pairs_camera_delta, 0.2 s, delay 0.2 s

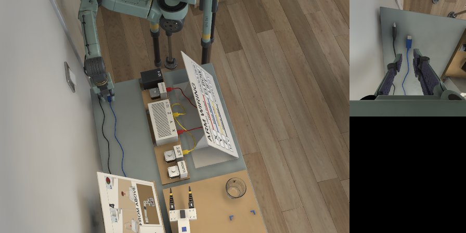R -301 -89 1632, 2 42 91, 94 -32 13, 27. Base. Camera 1504, -2 -42 -91

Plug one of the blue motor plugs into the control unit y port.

position x=+0 y=+1 z=+6 rotation rx=+0.1 ry=+0.5 rz=+0.8
